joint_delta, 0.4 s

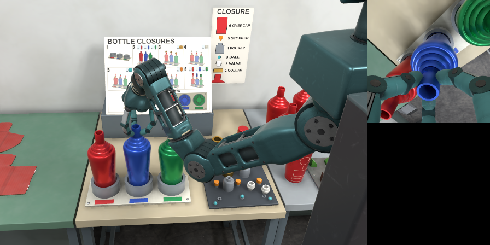R joints -45 44 103 -21 -104 -155, 472 348 244, 8 12 -99, -98 -16 -10, 20, tips 0 -18 151, 17 10 151, -16 9 152. Torso joints 615. Base. Camera -422 391 839, 82 -18 -54, -19 -98 2

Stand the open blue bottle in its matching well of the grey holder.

R500476494503528512480t500504498i494497498m506496498 B500500500
